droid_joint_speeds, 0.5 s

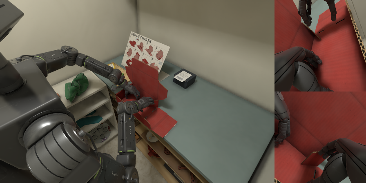R joints 12 16 -45 112 -23 -67 50, 497 -40 839, 38 2 -93, 92 5 38, 62, tips 13 2 105, 18 77 105, 4 77 105, -11 77 102, -23 78 91. L joints 69 42 -102 95 70 -28 1, 503 100 795, 1 -1 -100, -54 84 -1, 61, tips 13 -2 105, 18 -76 105, 4 -76 105, -11 -77 102, -23 -77 91. Torso joints 731. Base. Camera 124 -425 1488, 45 55 -70, 74 -67 -6

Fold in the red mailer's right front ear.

[-0.58, 0.73, 0.35, 0.68, 0.38, 0.52, 0.28, 0.23, 0.000, 0.000, 0.000, 0.000, -0.003, 0.000, 0.000, 0.000, 0.000, 0.000, 0.000, 0.000, 0.000, 0.000, 0.000, 0.00, 0.00, 0.00, 0.00, 0.00, 0.00, 0.00, 0.26, 0.000, 0.000, 0.000, 0.000, 0.000, 0.000, 0.000, 0.000, 0.000, 0.000, 0.000, 0.000, 0.000, 0.000, 0.000, 0.000, 0.000, 0.000, 0.000]
